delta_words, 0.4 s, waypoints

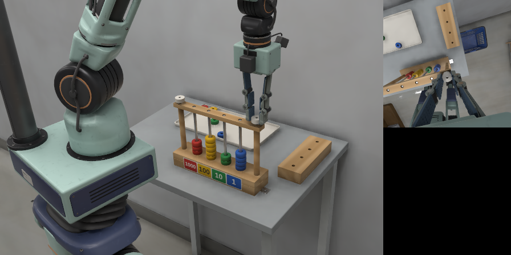R 125 553 1042, -1 100 0, 78 0 -62, 25. Base. Camera 781, -3 49 87, 100 7 0

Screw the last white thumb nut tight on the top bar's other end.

R down 2 away 1 cw 10 close 10 B500500500
